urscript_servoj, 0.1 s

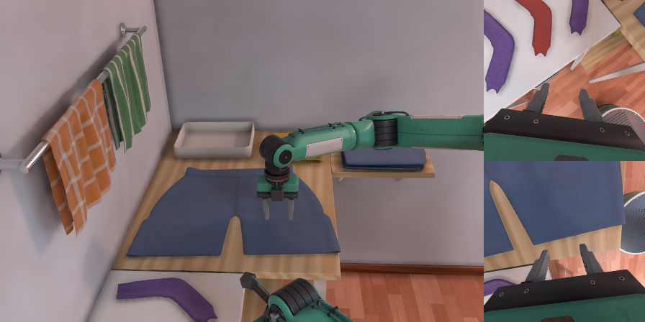R joints 76 22 -70 72 73 -99 128, 707 -132 912, -1 0 -100, -99 -14 1, 55. L joints 80 63 -83 102 84 -59 2, 658 322 939, 41 -30 -86, -60 -80 0, 55. Torso joints 598. Base. Camera 464 1033 1807, 24 -82 -51, -97 -25 -6
servoj([1.3180, 0.3926, -1.2244, 1.2645, 1.2754, -1.7271, 2.2357]) # right
rq_move(127) # right
servoj([1.4009, 1.1005, -1.4452, 1.7733, 1.4694, -1.0283, 0.0309]) # left
rq_move(127) # left
set_torso([0.598])
set_base([0.000, 0.000, 0.0000])

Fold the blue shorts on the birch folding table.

servoj([1.3178, 0.3932, -1.2242, 1.2639, 1.2756, -1.7268, 2.2345]) # right
servoj([1.4013, 1.0994, -1.4455, 1.7733, 1.4683, -1.0288, 0.0322]) # left
set_base([0.000, -0.001, -0.0002])
